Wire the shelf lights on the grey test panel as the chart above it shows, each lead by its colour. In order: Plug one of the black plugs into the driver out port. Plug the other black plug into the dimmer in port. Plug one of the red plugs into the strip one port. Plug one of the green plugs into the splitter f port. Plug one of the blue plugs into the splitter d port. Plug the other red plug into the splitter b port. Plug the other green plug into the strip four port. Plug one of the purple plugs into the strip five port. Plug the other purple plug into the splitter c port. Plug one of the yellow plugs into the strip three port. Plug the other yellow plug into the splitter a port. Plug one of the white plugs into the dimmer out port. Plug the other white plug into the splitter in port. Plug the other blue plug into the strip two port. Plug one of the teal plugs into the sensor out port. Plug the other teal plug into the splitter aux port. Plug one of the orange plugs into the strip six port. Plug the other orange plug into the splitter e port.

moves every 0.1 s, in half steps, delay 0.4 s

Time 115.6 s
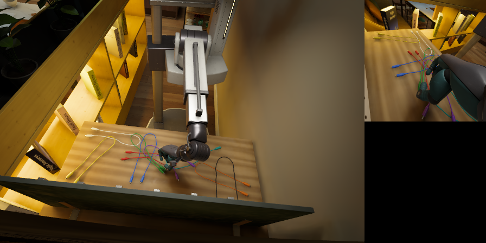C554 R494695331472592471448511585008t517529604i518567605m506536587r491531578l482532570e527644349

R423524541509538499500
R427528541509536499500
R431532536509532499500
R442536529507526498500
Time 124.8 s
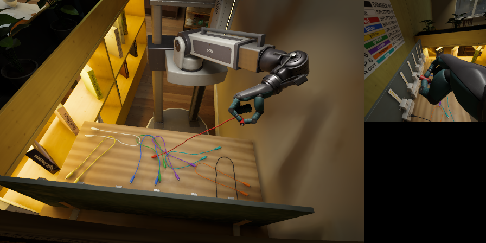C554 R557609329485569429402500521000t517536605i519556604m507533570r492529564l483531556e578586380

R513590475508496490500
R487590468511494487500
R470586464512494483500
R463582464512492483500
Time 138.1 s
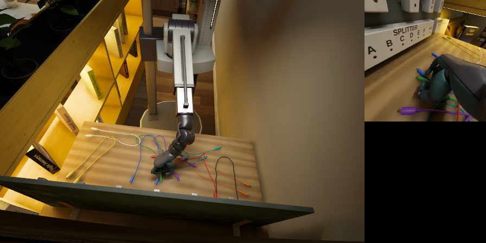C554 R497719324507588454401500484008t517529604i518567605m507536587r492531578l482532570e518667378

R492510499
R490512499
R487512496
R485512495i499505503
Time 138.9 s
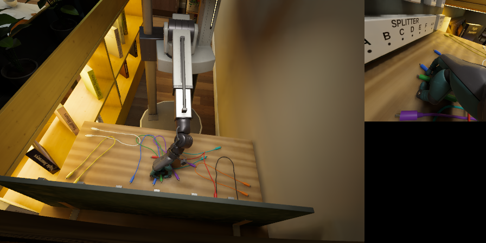C554 R495724322507588454401500484007t517529604i518565604m507536587r492531578l482532570e517673376

hold
hold
hold
hold
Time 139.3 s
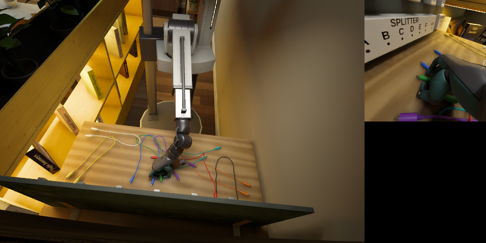C554 R495724322507588454401499484008t517529604i518568605m507536587r492531578l482532570e516673376

Rt500504500i500497500
Rt500505500i500496500
hold
Ri500496500
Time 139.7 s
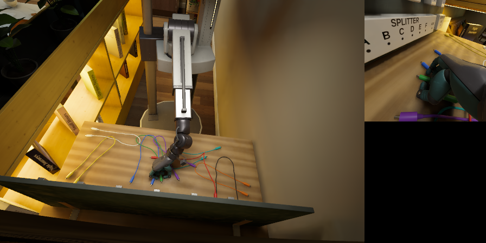C554 R495724322507588454401499484008t517529604i518568605m507536587r492531578l482532570e517673376

Ri501496500
Ri501496500
Rt500501501i501496500
Rt499502501i500496500
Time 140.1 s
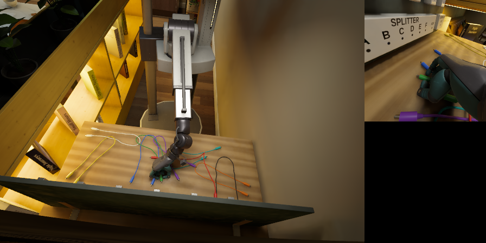C554 R495725322507588454401500484002t518533604i518565604m507536587r492531578l482532570e517673376

Rt500503501i500498500
Rt500502499i500496498m500500499r500500499
Rt501509495i502490494m500498496r500499496l501499497
Rt501514491i503485490l502499496
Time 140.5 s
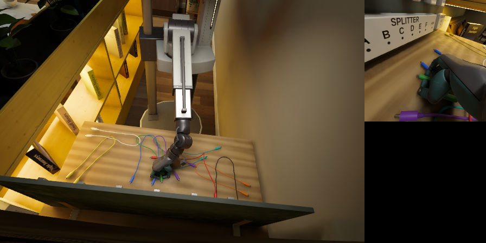C554 R495725322507588454401500484000t518535603i519560604m507536587r492531578l482532570e517673376

R501498498t501516491i503485490m500498496r500499496
R499488497m500498496r500499496l502500496
R497472497t501513492i502489493m500498496r500499496l502499496
R493454496501502498500t501509495i501493496m500499496r500499496
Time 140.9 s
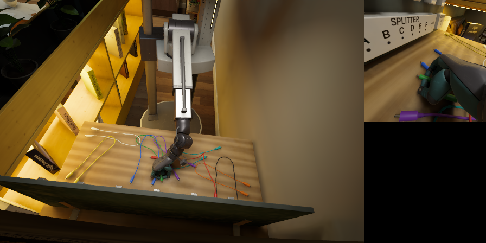C554 R495725322508588454401500484000t519536603i519558603m507535585r492531576l482532569e517673376

R480440491501504496500t501507496i501494497m500499496r500499496l501499496
R466432488500504494500t500507496m500499496r500499496l500499496
R455436485501506490500m500499496r500499496l500500497
R445444481502508488500m500499496r500499496l500500498
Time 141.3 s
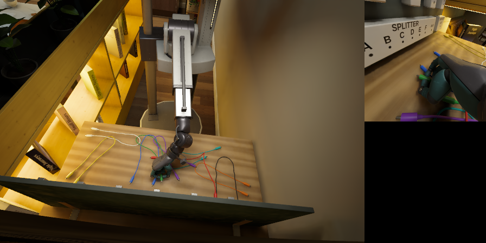C554 R495720322508588454401500484000t518536604i519557603m507533580r492530572l484531564e516671376

R436452478502508488500t501508494i501492495m500500496r500500496
R432460477503510486500t501510493i501490494l500501499
R430474476501512485500t501511493m500500497r500500497l500501499
R425488479501512484500t501507496i502493496m500500497r499500497l500501499
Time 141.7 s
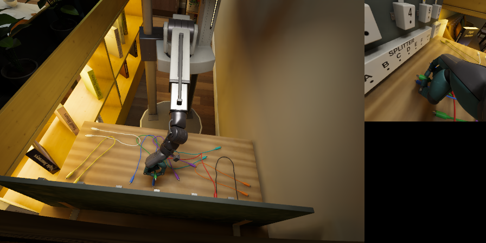C554 R487706319511588454401507488000t517536605i520558603m507532575r492528568l483530559e510658374

R424504483501510484500
R424522487499510485500
R431538492499510485500r500501498
R439550492501510485500t501507495
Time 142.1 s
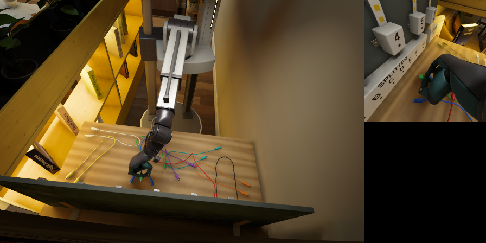C554 R472699315517587454402518496000t517536604i519557603m507532571r492528565l483531557e496649367

R454546487501508490500t501509494i500491494
R468532476500504494500t501511493i500490493
R483518475i501489493
R492508480500502500500t501507496i502493497l501500500
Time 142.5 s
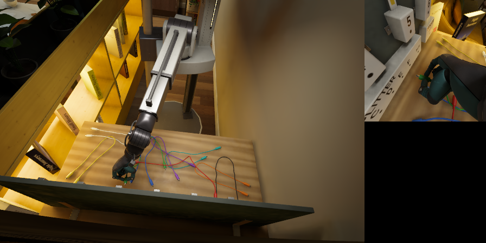C554 R457705312525585453405530504000t518536605i521558603m507532570r492529564l483531556e479650363

R498502489i501494497
Rt501507495
R501500498
hold
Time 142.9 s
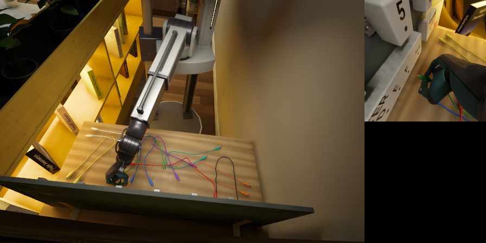C554 R450711308527583452406534506000t517536605i522557603m507532569r492529564l483531556e470656358

hold
hold
R501500492500502500500t502508494i501492495l501500501
R501500485500504500500t502510494i501491495
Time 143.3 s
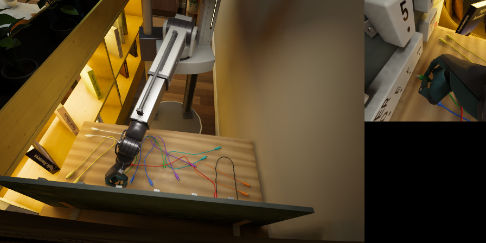C554 R450711307527583452406534507000t517536605i520557603m507532569r492529564l483531556e470657356

R499502483
R499502485500502500500
R498500487t501510493
R499500485
R499500485
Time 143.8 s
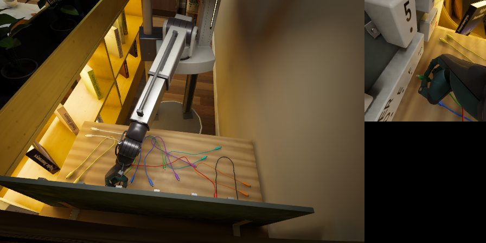C554 R450711305526583451406534508000t518536605i521557603m507532569r492529564l483531556e471657354

R500500487
R501500490498500499500t503511493i500490494
Rt503513491i500488492
Rt504515490i501487491
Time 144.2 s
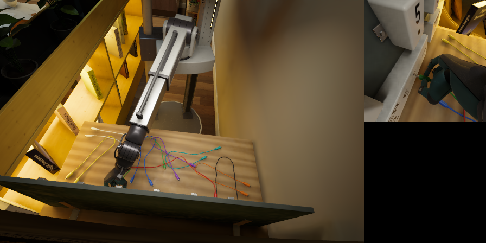C554 R450711302526583451406534509000t518536605i522557603m507532569r492529564l483531556e470657351

Rt504517488i503485490
Rt504519486i503484488
Rt505524481i504480484
R501502492t506525479i505479482
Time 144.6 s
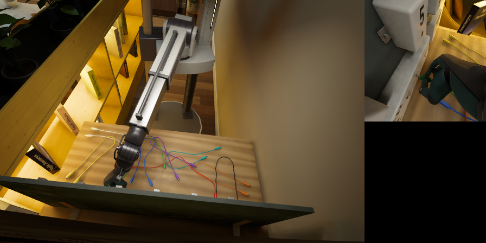C554 R450711301526583450407534509000t517537605i519557603m507532569r492529564l483531556e470657350

R500502487t505527478i505478481
R501502485t506527478
R499502483
R500504481
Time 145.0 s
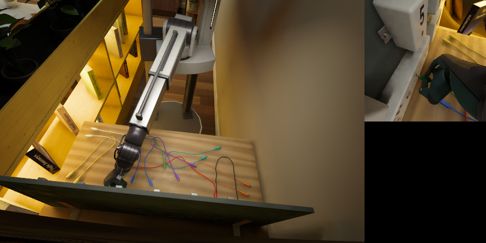C554 R450711301526583450407534509000t517537604i520557602m507532569r492529564l483531556e470657350

R501504479t506526478
R500504481
R500504481
hold
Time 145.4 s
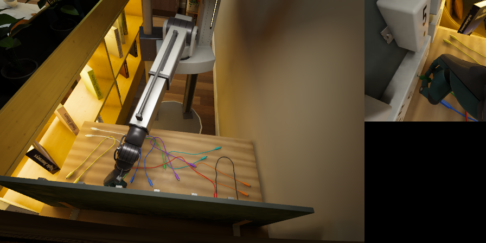C554 R450711300526583450407534509000t516537604i519557602m507532569r492529564l483531556e470657349

hold
R502506488
R502506494
R501504496
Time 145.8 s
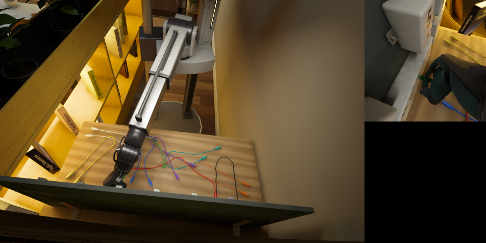C554 R450711299526583450407534509000t516537604i519557602m507532569r492529564l483531556e470657348

R503504499
R503504499
hold
hold
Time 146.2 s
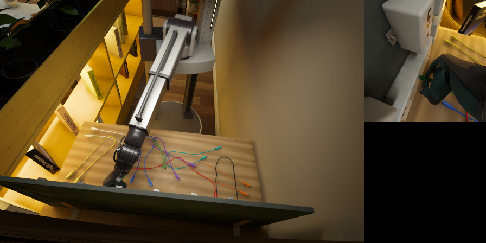C554 R450711299525583450406534509000t516537604i519557602m507532569r492529564l483531556e470657348

hold
Rt502515490i502487491
Rt499500500i500500499r500500499l500500499
Rt500499500i500501500r500500499l499500500
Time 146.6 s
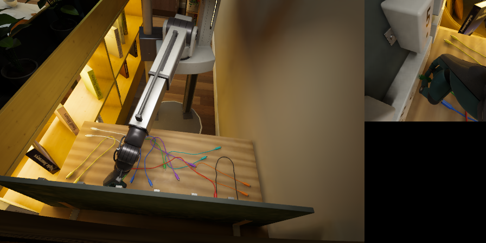C554 R450711300526583450406534509000t517537605i519557602m507532569r492529564l483531556e470657349

Rt500499500r499500500l500500501
R501504498t501499499i500500501r500500501l501500501
Rt500498500i499500501l501500500
Rt501494501i499504501m500500501l501500501
Rt500491500i498509502m500501508r500500503l500499505
Rt501492499i498510502m500503513r499501510l500500509
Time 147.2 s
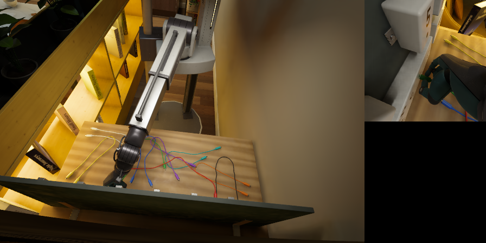C554 R450711300526583450407534509000t516536605i520559603m507532569r492529564l482531556e470657349

Rt501497499i499506502l500500507
Rt501501499i500501500m500501504
Rt500502500m499501503r500501503l500502507
R499496502i500498500m499501503r500501504
R498488506i500499500r500501503l500501503
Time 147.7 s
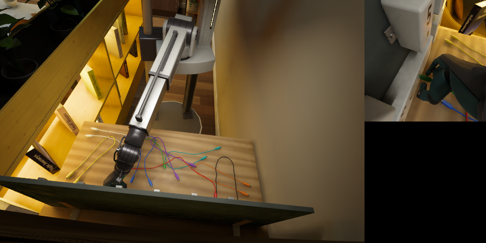C554 R450711299526583451407534509007t517527605i518566605m507533576r492529568l483530560e470657349

R499478515501498503500m500501503l500501502
R504466527501492504500m500501503l500501502
R520460534501484509500
R542464539501474515500
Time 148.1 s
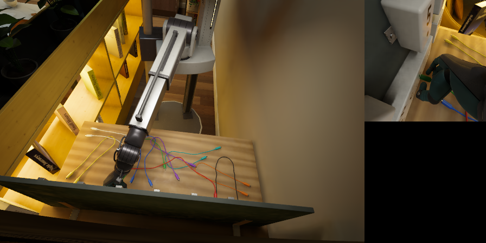C554 R450711300526583451407534509008t518528604i518567605m506535583r492530576l482532568e470657349

R557472543497468520500l500500501
R564480543497464522500
R562490542497464520500
R562500542496464520500
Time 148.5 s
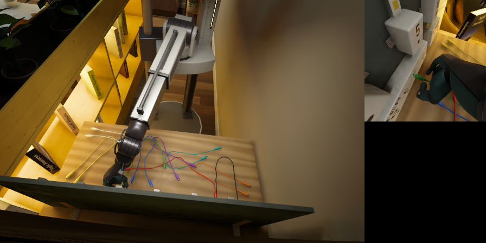C554 R452704305526584453405531503007t517529604i518567605m506536586r492531578l482532570e472651355

R558514541494466517500
R555528538493470515500
R544538527494476513500
R532542511496484507500
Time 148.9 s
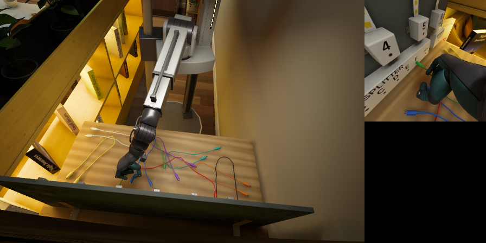C554 R465700315524588458404515478008t517529604i518567605m506536586r492531578l482532570e484649370

R520538498
R509526492500498500500
R502514494
R501506498
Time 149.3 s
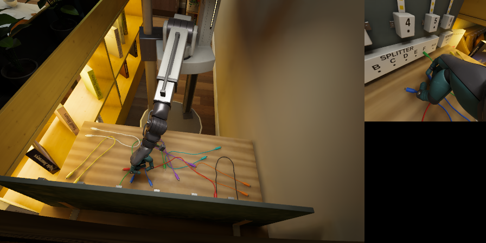C554 R476705323522588459410502456008t517529604i518567605m506536586r492531578l482532570e492656383

R501502498
hold
hold
R502516488500492500500
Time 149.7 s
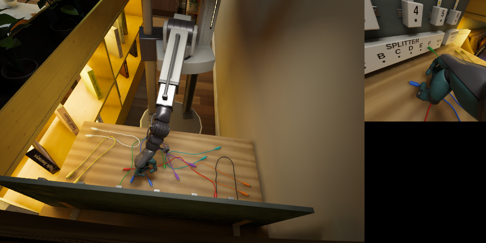C554 R479711322522588459412500453008t517529604i518567605m506536586r492531578l482532570e494661383

R507532479500486500500
R508540475500488500500
R510544476500492500500
R511540480
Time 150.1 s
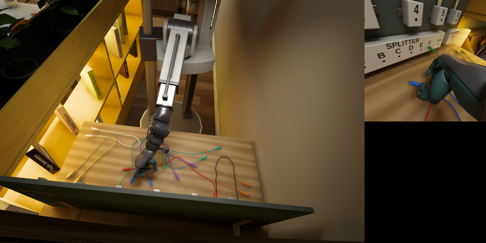C554 R480712322523588459412500452008t517529604i518567605m506536586r492531578l482532570e494662383

R509532486
R505524491
R501516496
hold
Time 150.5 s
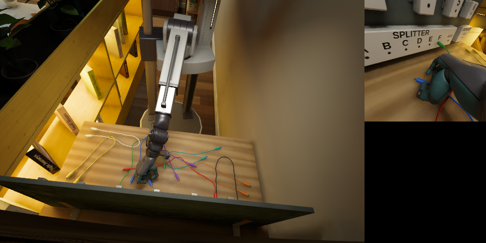C554 R482721317526588461416500445008t517529604i518567605m506536586r492531578l482532570e493669378

R500506500
hold
Ri499500501
Rt500502500i500499501
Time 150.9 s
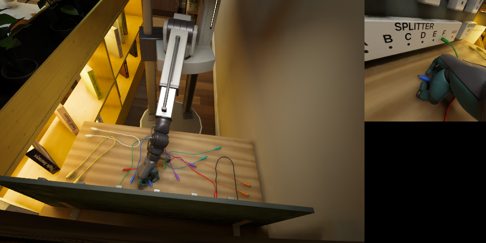C554 R483725316526588461416500445007t518529604i518567604m506536586r492531578l482532570e494673376

Rt500505500i500496500
hold
Ri500496500
Ri500496500
Ri500496500
Rt499502500i501496500
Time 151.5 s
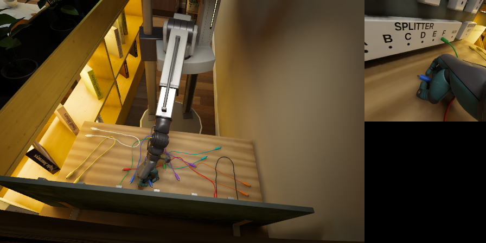C554 R483725316526588461416500445004t518531604i518565604m506536586r492531578l482532570e494673376

Rt499503500i501496499
Rt499502500i500500501
Rt500505498i501495497m500500499r500500498l501500499
Rt500510494i502490493m500498496r500499496l501499496
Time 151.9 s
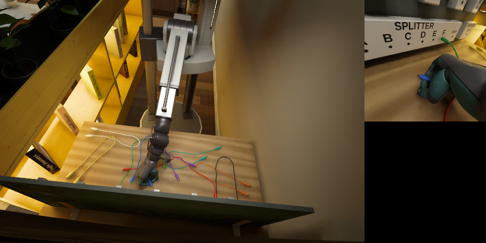C554 R483725316526588461416500445000t519534604i519560604m506536586r492531578l482532570e494673376

Rt501514492i503486490l502499496
Rt501515492i503485490m500498496r500499496l502499496
R499494497t501515492m500498496r500499496l502499496
R499482497m500498496r500499496l501499496
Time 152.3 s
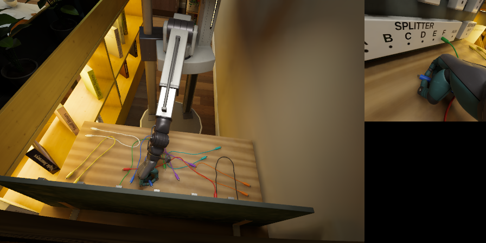C554 R483725316526588461416500445000t519535603i519559604m506536586r492531578l482532570e494673376

R499464497500502500500t501514492i503488493m500499496r500499496l501499496
R497446497501506498500t500509494i501493496m501499496r500499496l501499496
R492432493504514495500t501507495i501495498m501499496r500499496
R487424487505522491500m500499496r500499496l500500498
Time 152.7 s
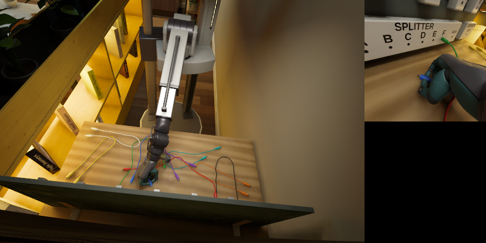C554 R483724316526588461416500445000t518536604i519557602m506534582r492530574l484531565e494673376

R483430482506530487500t501507495i501493496m500499496r500499496
R480442478508538484500t501509494i502491495r500500496l500501499
R477464480506542481500t501511493i502489493m500500497
R476490483507544479500t501512492i503488492r500500497l500501499
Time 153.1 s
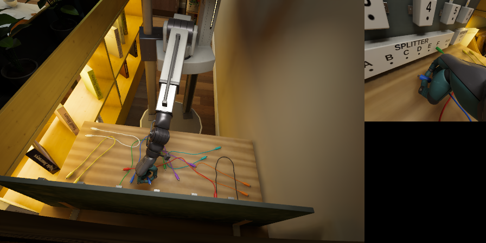C554 R481711315525588460412503452000t518536605i519558603m507532576r492528569l484530559e494663375

R477524492505544479500t501514491i501487491m500501498r500500497
R482548498502538482500t502515489i500487491m500501498
R487550489502528488500
R489538475501518492500t503513491i502489493r500501498
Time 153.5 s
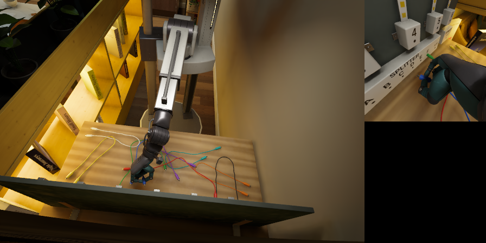C554 R477701311525587457404518480000t518536605i522557603m507531572r492528566l484530557e494650367

R494522475t502512492i502490494
R498508482501502498500t502507495i501494497m500500499
R499500489
Ri501494497
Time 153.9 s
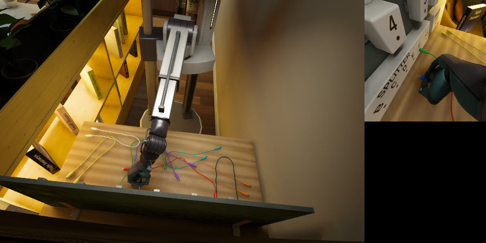C554 R473709308524585453405530505000t517537604i519557602m507532570r492528565l483531556e492655360

hold
R500500500
Ri501492496m500500501
R499500491499498502500t501509494i502491495
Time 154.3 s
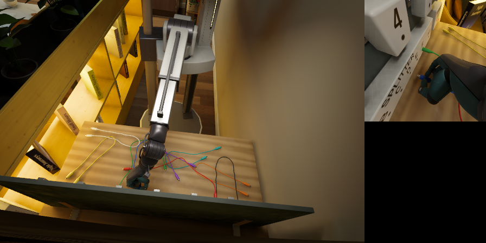C554 R473711305524584452405531507000t519536605i519557603m507532569r492529564l483531556e491657355

R499500485497498501500t500509494
R499500483498498499500
R499500485498498499500
R499500485
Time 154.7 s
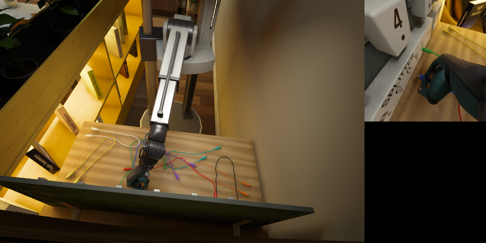C554 R473711305524584452405531507000t519536604i519557603m507532569r492529564l483531556e491657355

R499500485
R499500485
R500500487
R501500490t502511493i501489493
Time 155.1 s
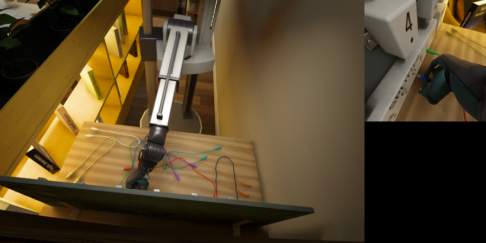C554 R472711302525584451405531505000t518536604i520557603m507532570r492529564l483531556e490657353

Rt503513491i502487491
Rt503516490i502485490
Rt503518488i502484489
Rt504520486i504483488
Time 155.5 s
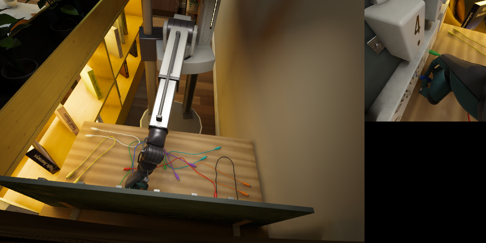C554 R472711299525584451405531505000t517537604i520557603m507532570r493529564l483531556e490657350

R499502496t505523482i505480484
R501504492t505525480i505479482
R501504490t505527479i506478481
R502504488
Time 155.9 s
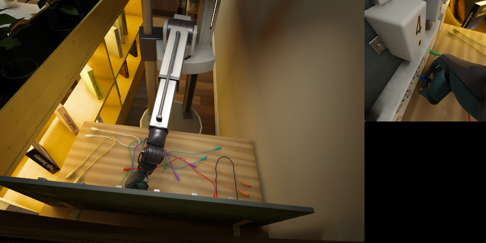C554 R472711299525583451405531505000t517537604i519557602m507532570r493529564l483531556e490657350

R501504484t505526478
R502504482
R502504482
R501504484
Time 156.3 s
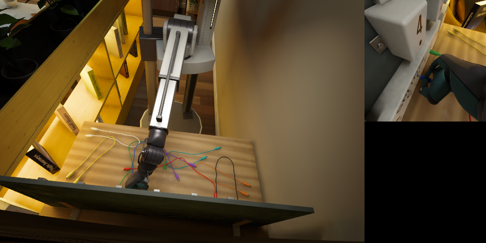C554 R472711299525583451405531505000t517537604i519557603m507532570r493529564l483531556e490658349

R502504482
hold
hold
R503506491
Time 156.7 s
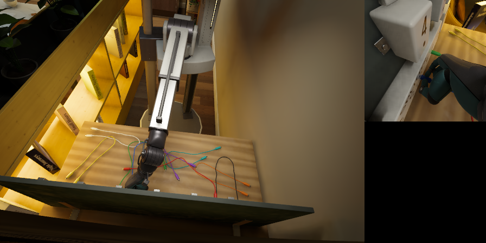C554 R472711297524583451405531505000t517537604i519557603m507532570r493529564l483531556e490658348

R503506497
R503506499
R502504501
R502504501
hold
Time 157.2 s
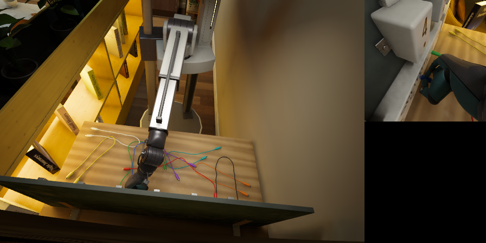C554 R472711297524583450405531505000t516537604i519557603m507532570r493529564l483531556e490658348

hold
Rt501515490i503487491r500500499
Rt499500500i500501500r500500499
Rt500499500r499500500
